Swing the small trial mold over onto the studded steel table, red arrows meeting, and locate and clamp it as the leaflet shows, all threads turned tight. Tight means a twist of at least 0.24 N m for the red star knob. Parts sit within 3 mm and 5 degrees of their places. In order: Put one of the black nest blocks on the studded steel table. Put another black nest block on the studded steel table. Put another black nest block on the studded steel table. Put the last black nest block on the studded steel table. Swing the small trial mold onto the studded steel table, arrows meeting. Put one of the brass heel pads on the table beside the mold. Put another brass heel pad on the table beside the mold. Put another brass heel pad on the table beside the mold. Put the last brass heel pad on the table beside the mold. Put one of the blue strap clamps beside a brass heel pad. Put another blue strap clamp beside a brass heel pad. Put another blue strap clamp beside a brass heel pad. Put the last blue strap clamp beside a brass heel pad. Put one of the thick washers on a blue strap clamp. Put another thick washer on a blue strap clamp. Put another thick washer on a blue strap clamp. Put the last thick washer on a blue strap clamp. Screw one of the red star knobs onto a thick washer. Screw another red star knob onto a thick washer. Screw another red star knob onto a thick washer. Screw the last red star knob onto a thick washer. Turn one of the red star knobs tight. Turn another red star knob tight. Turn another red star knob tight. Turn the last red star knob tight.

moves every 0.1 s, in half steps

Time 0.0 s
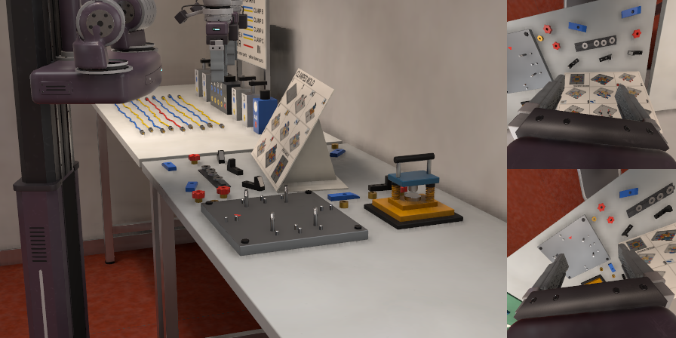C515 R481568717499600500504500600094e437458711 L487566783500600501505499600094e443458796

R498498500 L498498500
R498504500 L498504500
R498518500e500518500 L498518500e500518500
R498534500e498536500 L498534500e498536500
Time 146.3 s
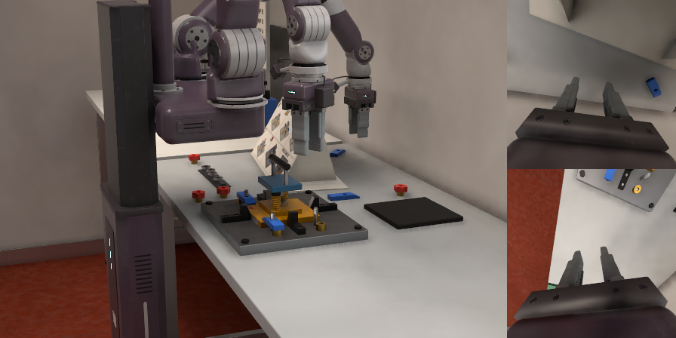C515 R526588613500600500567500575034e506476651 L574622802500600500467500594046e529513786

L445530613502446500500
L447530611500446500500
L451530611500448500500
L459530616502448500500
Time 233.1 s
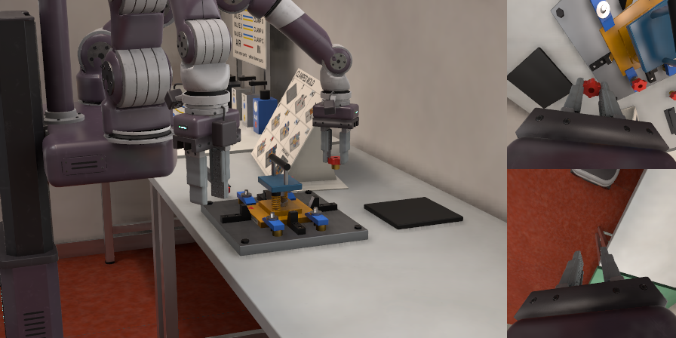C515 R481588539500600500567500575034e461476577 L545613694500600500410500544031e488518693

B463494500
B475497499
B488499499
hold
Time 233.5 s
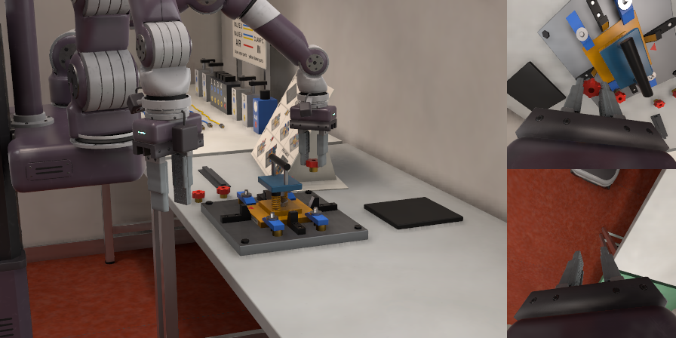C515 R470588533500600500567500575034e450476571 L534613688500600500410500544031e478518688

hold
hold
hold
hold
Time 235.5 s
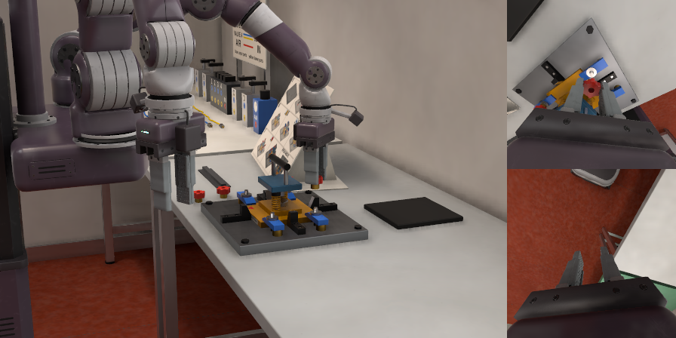C515 R471588533500600500567500575034e450476571 L534618666500600501455500411031e478520675

L496530496
L498510500
hold
L496498502498498500500
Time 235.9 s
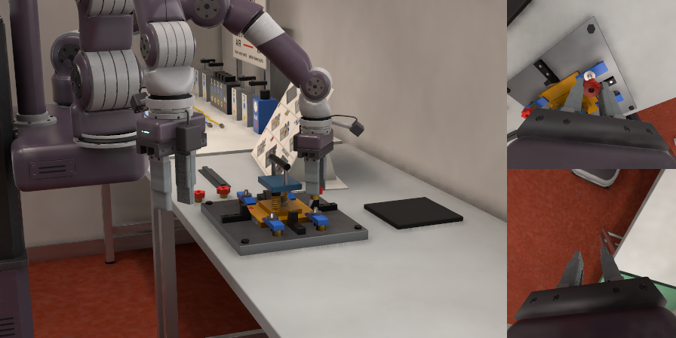C515 R471588533500600500567500575034e450476572 L534622666500600500459500409031e479523675

hold
L498498502500500500500
hold
hold
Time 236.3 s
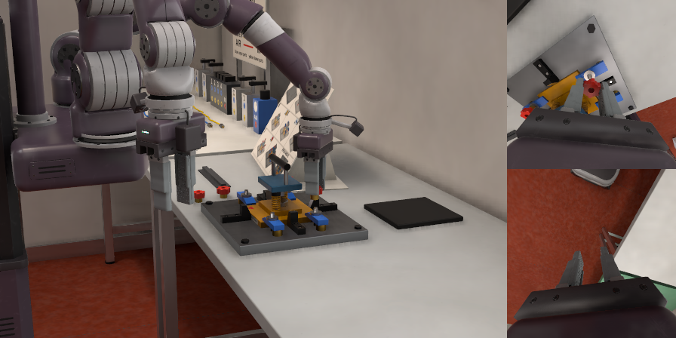C515 R471588533500600500567500575034e450476571 L534622666500600500460500409031e479523675

L500502502
L500506504
L500508504
L500510504
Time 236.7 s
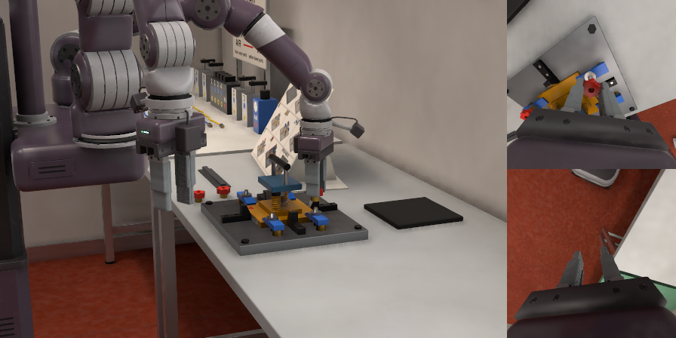C515 R471588533500600500567500575034e450476571 L534623666500600500460500409031e480525675

L500510504
L500508504
L500508502
L500508502
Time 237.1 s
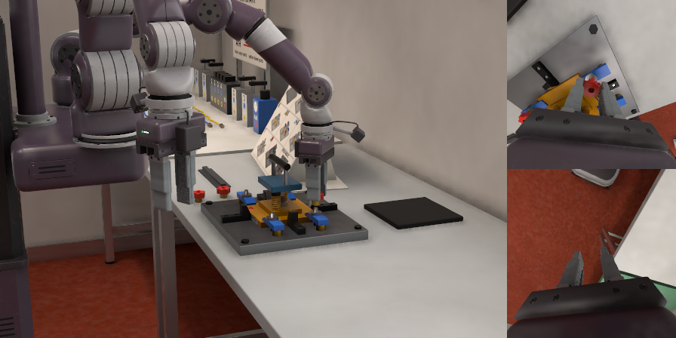C515 R471588533500600500567500575034e450476571 L535626667500600500460500409031e481527675

L498508502
L498506502
L498506502
L498506502
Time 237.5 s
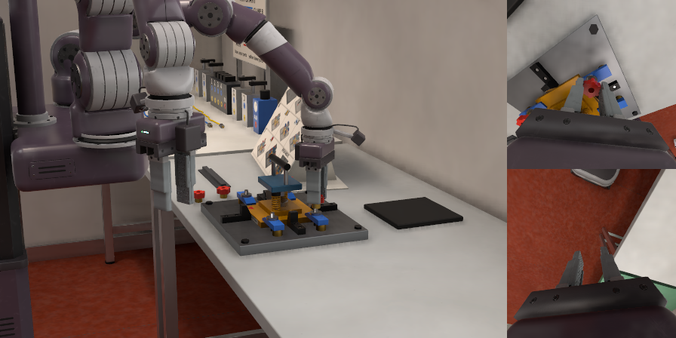C515 R471588533500600500567500575034e450476571 L535627667500600500460500409031e481528675

L498508502
hold
L500498502
hold
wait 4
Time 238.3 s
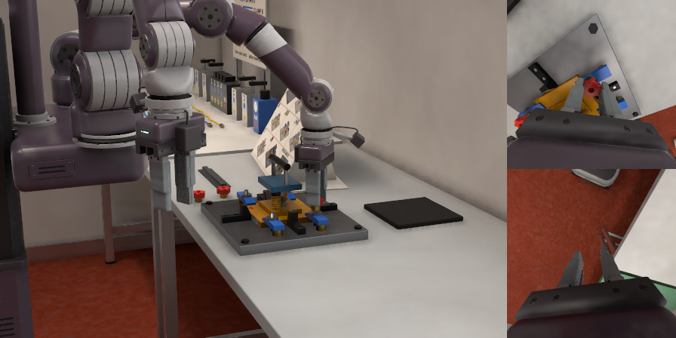C515 R471588533500600500567500575034e450476572 L535628666500600500460500409031e481528675

L500498502500548498500
L500498502500598498500
L500498502500618498500
L500498504500620498500
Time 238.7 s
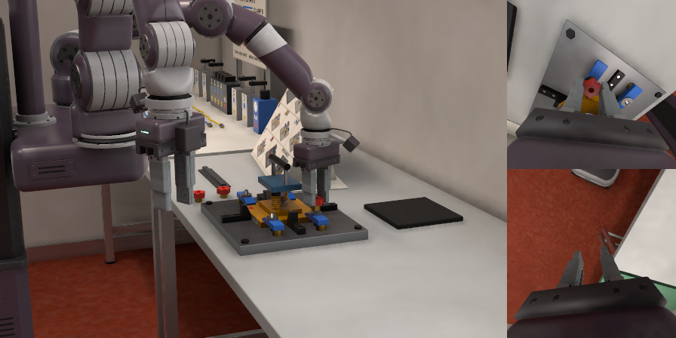C515 R471588533500600500567500575034e450476572 L535628666500600500417500445031e481528675

L500498504500618498500
L502498504500618498500
L502498504498620498500
L502498504498622498500
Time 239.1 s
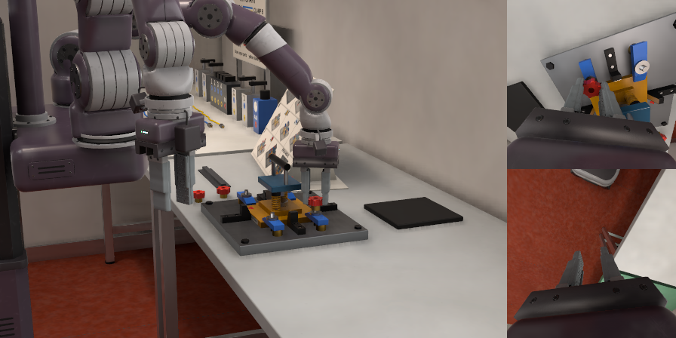C515 R471588533500600500567500575034e450476572 L534628666499600500404499529031e481528675

L502498504500620498500
L504498504500620496500
L504498504498620496500
L504498502498620498500
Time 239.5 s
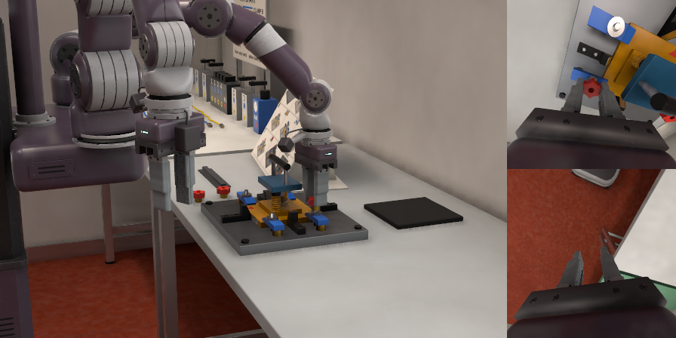C515 R471588533500600500567500575034e450476572 L534628666499600500452499588031e481528675

L504498502498622498500
L504498502498620496500
L504498502498622498500
L504498500498622498500
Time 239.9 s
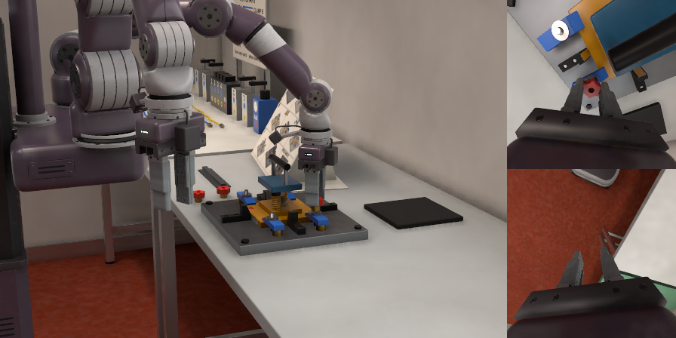C515 R471588533500600500567500575034e450476571 L534629667499600500547500588031e481528675

L504498500498620498500
L504498500498620498500
L504498500498620498500
L502498500498622498500
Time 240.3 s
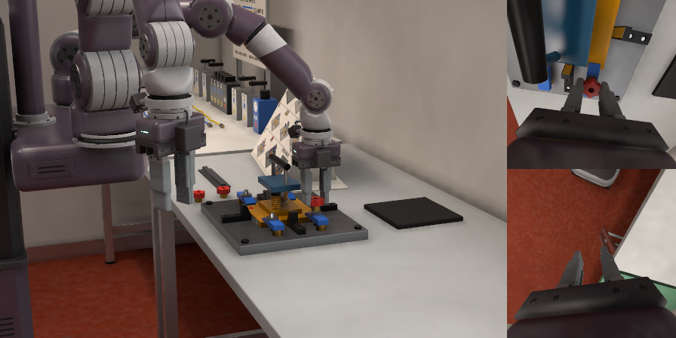C515 R471588533500600500567500575034e450476571 L534629667499600500598501519031e481529675

L502498500498620498500
L502498500498618498500
L502498500498620498500
L500498500498620498500
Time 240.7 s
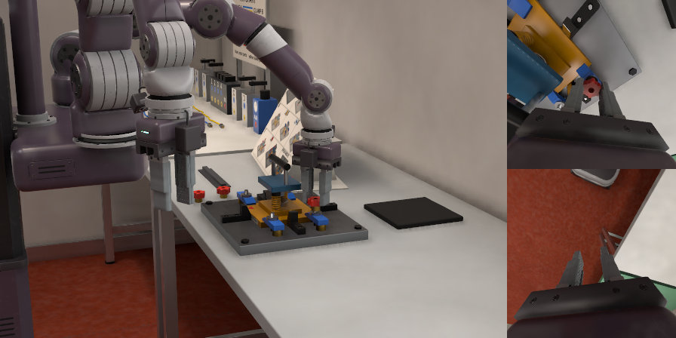C515 R471588533500600500567500575034e450476571 L535629667499600501576501435031e481529675

L500498500498620498500
L500498500498612498511
L500498500498570498500
hold
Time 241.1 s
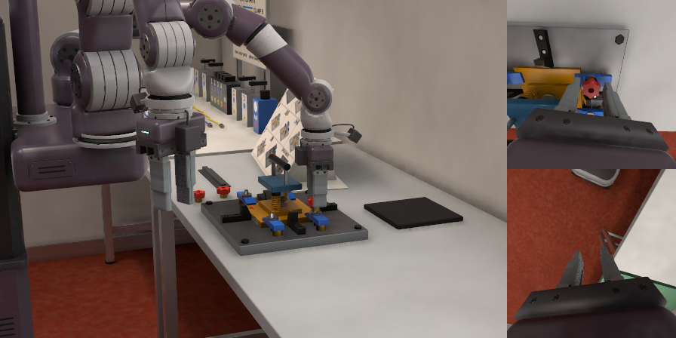C515 R471588533500600500567500575034e450476571 L535629667500600501512501401042e481529675

hold
hold
hold
hold
L498466502
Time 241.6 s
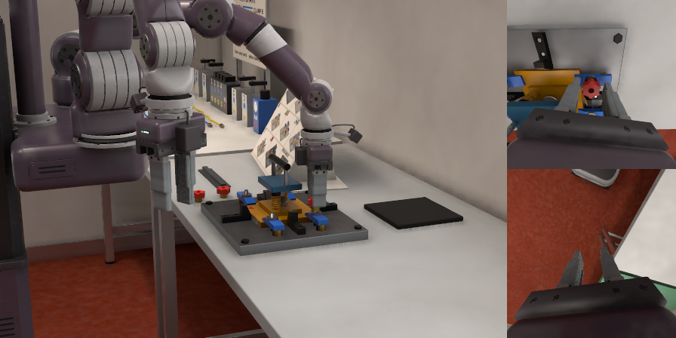C515 R471588533500600500567500575034e450476571 L535629667500600500511500401042e481529675

L499436506498496500500
L507426529498474500500
L512438558500448502510
L515468584500424502500
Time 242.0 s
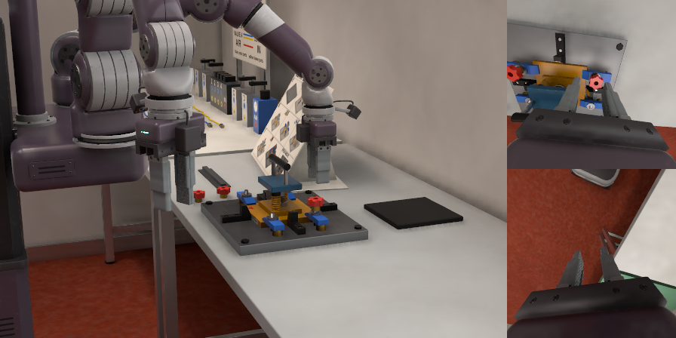C515 R471588533500600500567500575034e450476571 L536617671501600500524499403042e479520679

L511500600500410502500
L498516606500404502500
L484520607502402500500
L463518598502404500500
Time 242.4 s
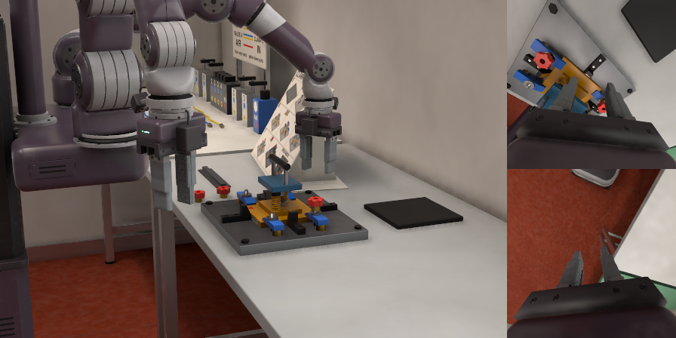C515 R471588534500600500567500575034e450476571 L538617691500600499579500439052e480522691

L445518592502404500500
L430518583500404500500
L419518573500404500500
L412518565502402502500
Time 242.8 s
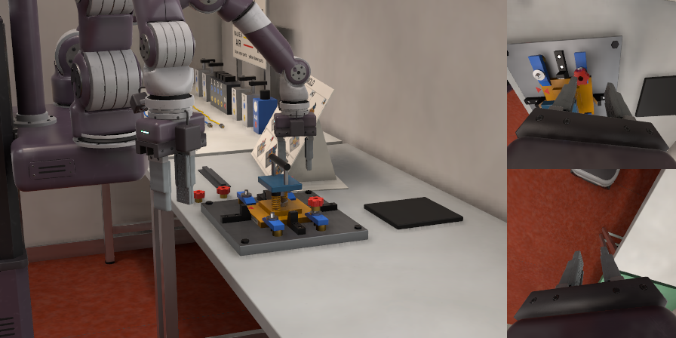C515 R471588533500600500567500575034e450476571 L524622712501600499599499515052e474517702

L407518560502402502500
L403520554500404502500
L402520551500404502500
L402522551500404502500
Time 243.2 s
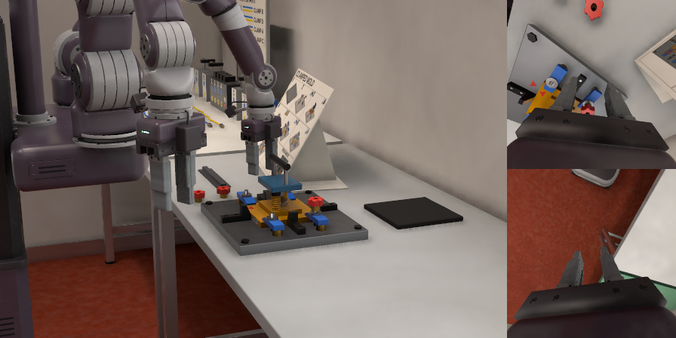C515 R471588533500600500567500575034e450476571 L504626724501600499564500577052e467512710

L405522554500406502500
L411522556500406502500
L421520558502412502500
L438516551502428502500
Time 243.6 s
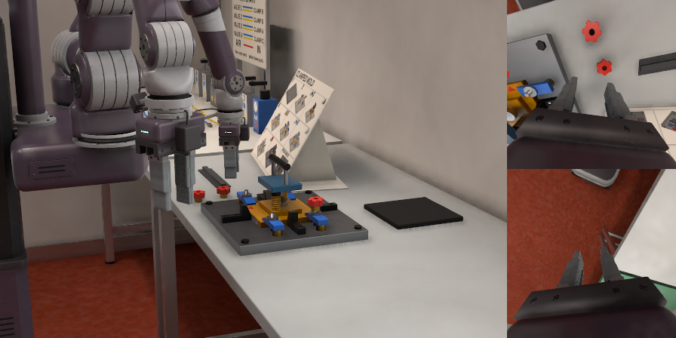C515 R471588534500600500567500575034e450476571 L486631736500600500501500600052e460512720

L455512541502446500500
L477506524502472500500
hold
L498498502
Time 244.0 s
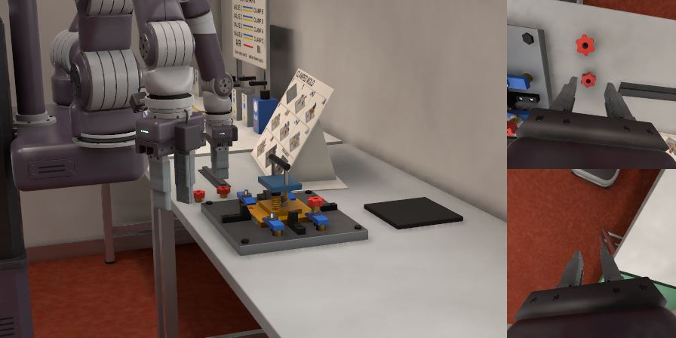C515 R471588534500600500567500575034e450476571 L480633742500600500475500597052e457513724

hold
L500502500
L502516496
L507530495498502500500
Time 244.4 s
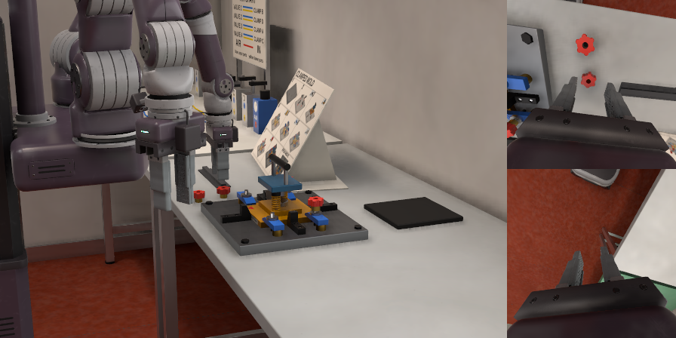C515 R471588534500600500567500575034e450476571 L480634741500600501476499597052e457514724

L507536495
L502534496
L500526498
L498518500
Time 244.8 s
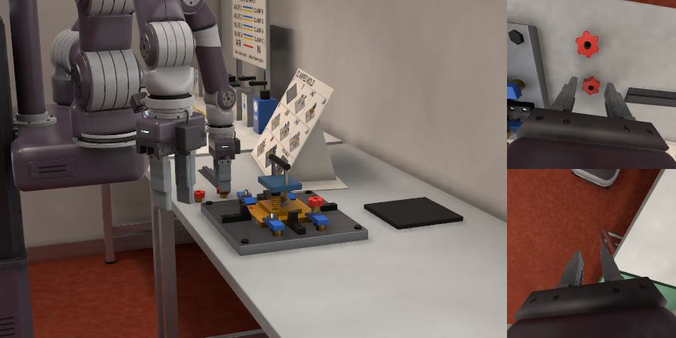C515 R471588534500600500567500575034e450476571 L482641741500600500477500597052e460520725

L498508500
hold
hold
L498500500500500500460
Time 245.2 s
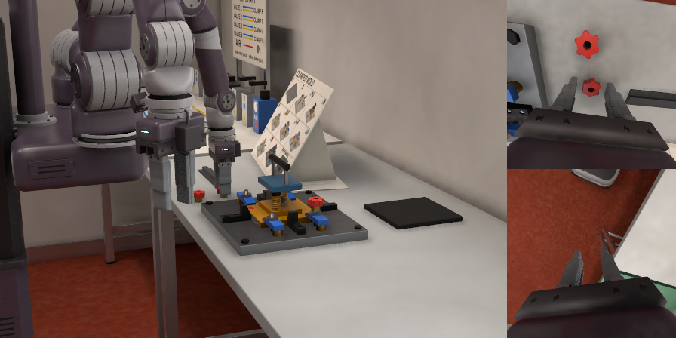C515 R471588534500600500567500575034e450476571 L482643741500600500477500597052e461521726

L498500500500500500460
L498498500500500500460
hold
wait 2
L500466500
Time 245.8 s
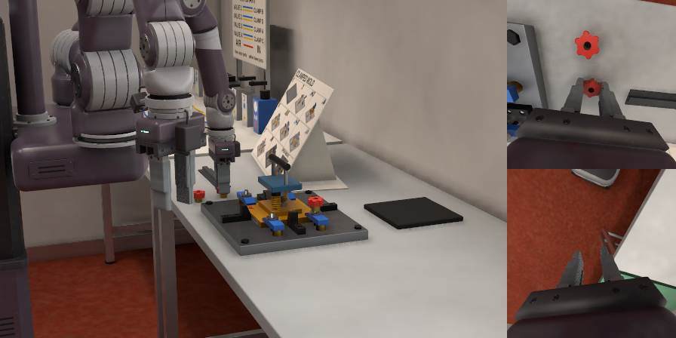C515 R471588534500600500567500575034e450476571 L482643740500600500477500597031e461521726

L500434498500494500500
L503420488500474500500
L509422477500450502500
L514442465500428502500
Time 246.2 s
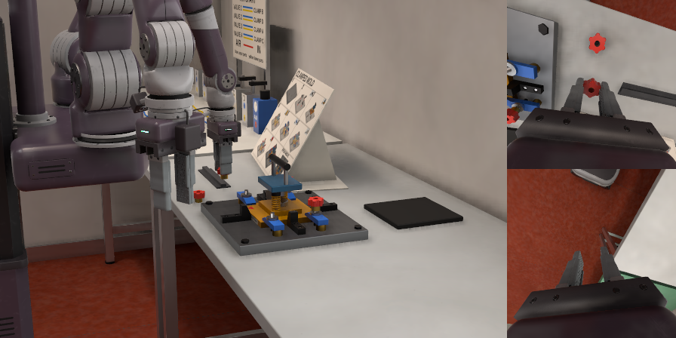C515 R471588534500600500567500575034e450476571 L483628738500600501458499591031e457509720

L517468460498410500500
L519480456498402500500
L519482456498402500500
L519482456498400500500
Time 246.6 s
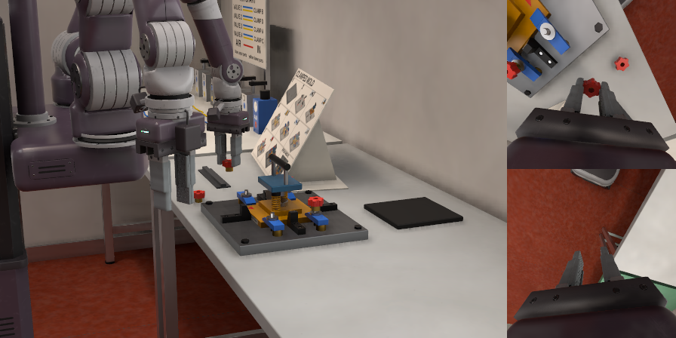C515 R471588534500600500567500575034e450476571 L486623730499600501415499552031e458504713

L517482456498400498500
L517482456498402498500
L517482456498402500500
L517484456498400500500
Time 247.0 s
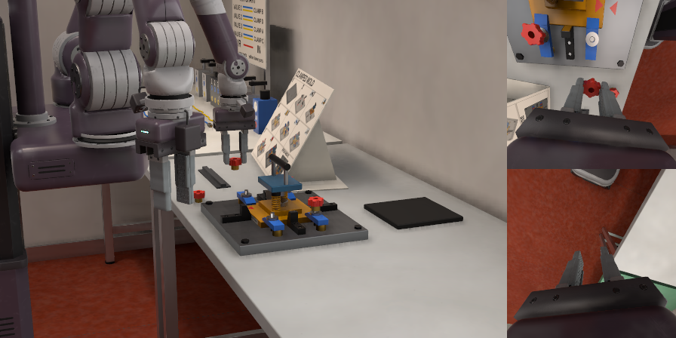C515 R471588533500600500567500575034e450476571 L491619719500600500404500472031e458501707

L519484456498400500500
L519482456498402500500
L517482456500402500500
L517490458500406500500
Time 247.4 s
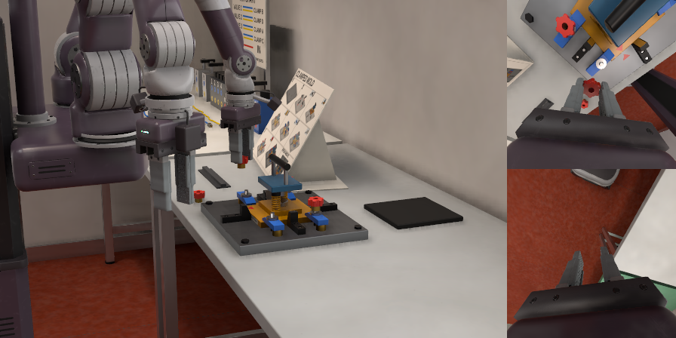C515 R471588533500600500567500575034e450476571 L495615709500600500447500415031e459499700

L516500462498412500500
L509522473498438500500
L504540486500464500500
L500530496500486498500
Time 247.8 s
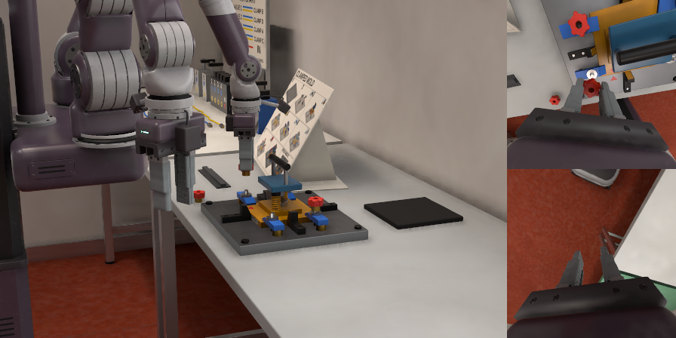C515 R471588533500600500567500575034e450476571 L497620703499600500492500400031e463503697

L500510500500496498500
hold
hold
hold
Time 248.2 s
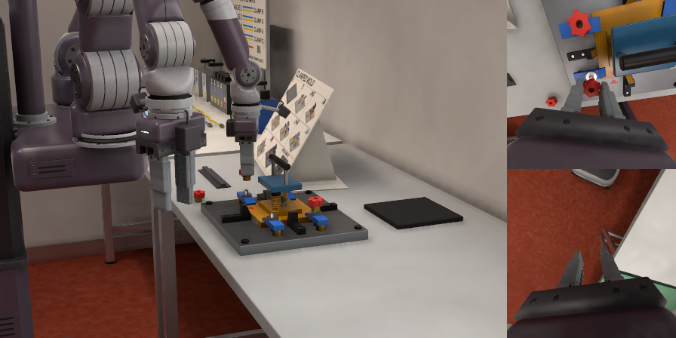C515 R471588533500600500567500575034e450476571 L498621703500600500494500400031e464504697

L498504502
L498508502
L496510502
L496510500
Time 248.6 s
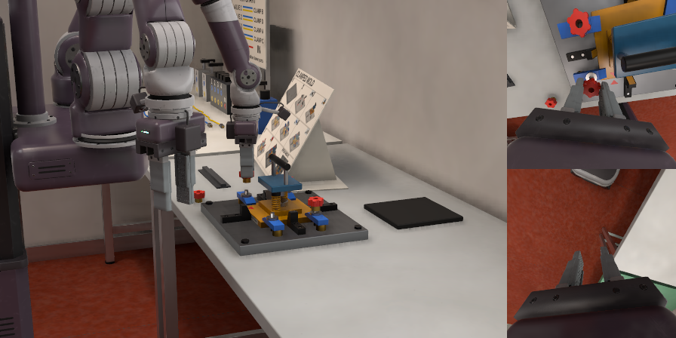C515 R471588533500600500567500575034e450476571 L497623703500600500494500400031e464505697

L496510500
L496510502
L496510502
L498510502
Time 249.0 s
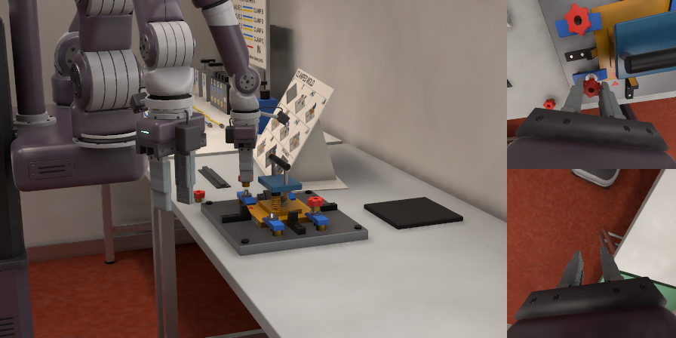C515 R471588533500600500567500575034e450476571 L497625703500600500494500400031e465506697

L498508502
L498506502
L498506500
L500508500
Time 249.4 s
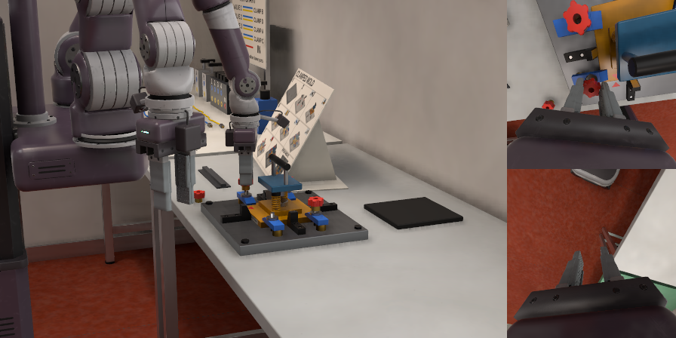C515 R471588533500600500567500575034e450476571 L497627703500600500494500400031e466508697

L500508502
L498506502
L498498502
hold
hold
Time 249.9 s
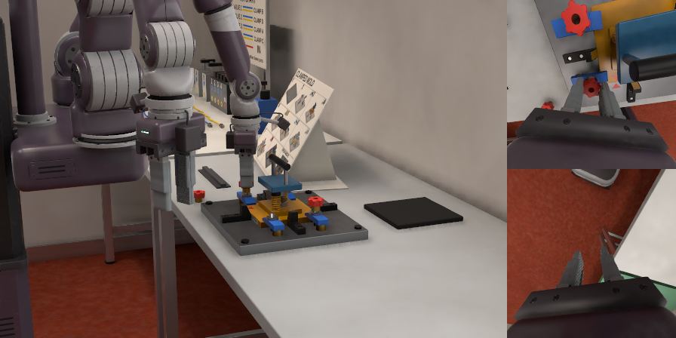C515 R471588533500600500567500575034e450476571 L497628703500600500494500400031e467509697

hold
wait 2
L496498502500508500500
L496498502500548500500
L496498502500594500500
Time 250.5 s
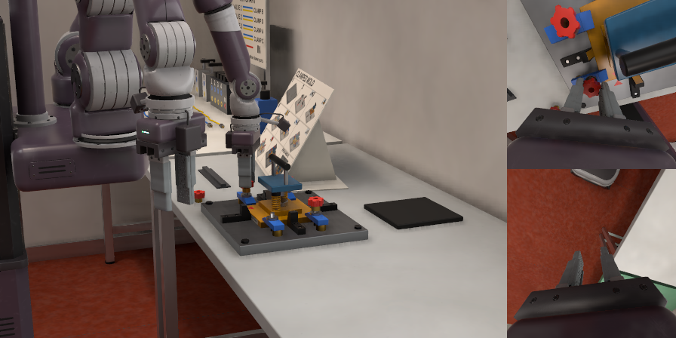C515 R471588533500600500567500575034e450476571 L497628703500600500470500404031e467509697

L496498502500616500500
L496498502500620500500
L496498504500620500500
L496498504500620500500
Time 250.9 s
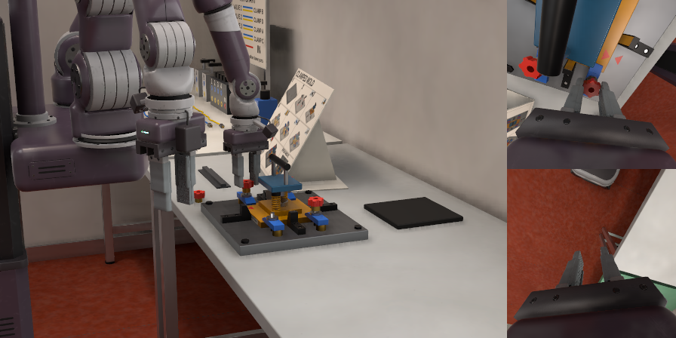C515 R471588533500600500567500575034e450476571 L497628702500600500407500462031e467509697

L498498504500620500500
L498498504500620500500
L498498504500620500500
L498498504500620500500
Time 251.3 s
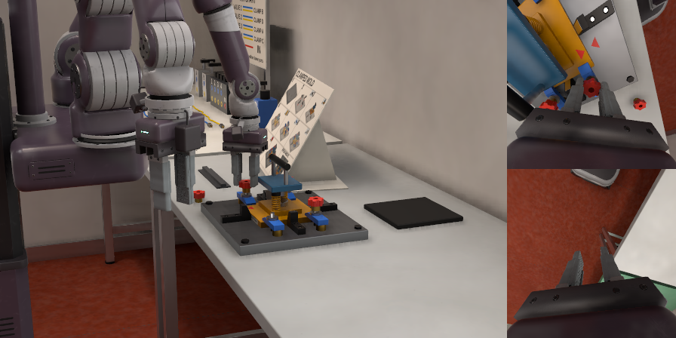C515 R471588533500600500567500575034e450476571 L497628702500600500412500548031e467509697

L500498504500620498500
L500498504500620498500
L500498504500620498500
L500498504500622498500
